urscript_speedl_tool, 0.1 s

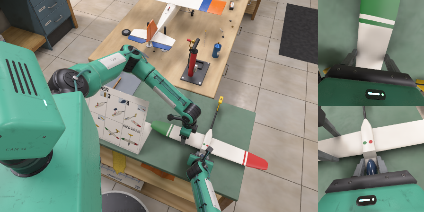R 216 1044 448, 27 70 66, 92 0 -39, 37. L 142 1033 556, -1 100 0, 40 0 92, 83. Base. Camera 1065, 0 81 58, 100 0 0

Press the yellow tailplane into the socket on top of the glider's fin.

speedl(in_tool([0.000, 0.000, 0.000, 0.00, 0.00, 0.00]), a=5) # right
rq_move(195) # right
speedl(in_tool([-0.012, -0.001, 0.000, 0.02, 0.00, 0.02]), a=5) # left
rq_move(29) # left
set_base([0.000, 0.000, 0.00])
